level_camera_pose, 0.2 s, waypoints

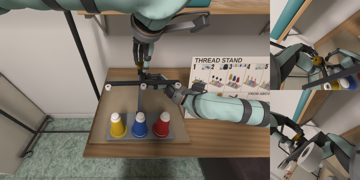R 25 239 278, -100 -6 -7, -7 0 100, 11, tips 13 26 105, 18 49 105, 4 50 106. L 20 173 275, 0 100 -1, 29 -1 -96, 35, tips 13 -15 104, 20 -64 106, 6 -63 105. Base. Head 0 31. Camera 1272, 0 71 70, 100 0 0
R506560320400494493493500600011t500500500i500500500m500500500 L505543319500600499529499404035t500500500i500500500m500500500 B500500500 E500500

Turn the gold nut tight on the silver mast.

R506560320400495493493500600000t502518494i499489496m500497499 L505543319500600500569500428036
